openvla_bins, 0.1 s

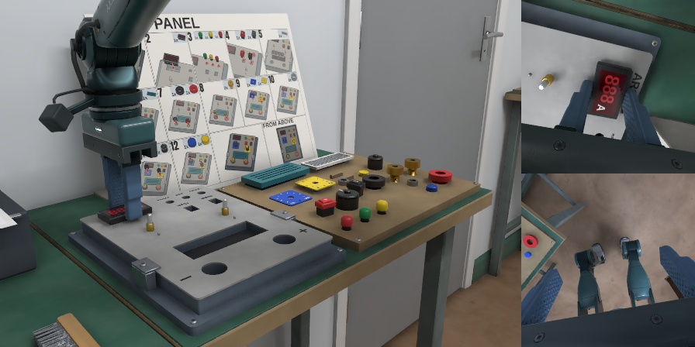R 527 -257 795, 1 95 30, 99 -5 14, 110. L -181 42 656, 1 95 30, -68 -21 70, 35. Base. Camera 269, -1 -95 -30

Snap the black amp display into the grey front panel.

128 128 128 128 128 128 255 128 130 129 128 128 128 0 128 128 128
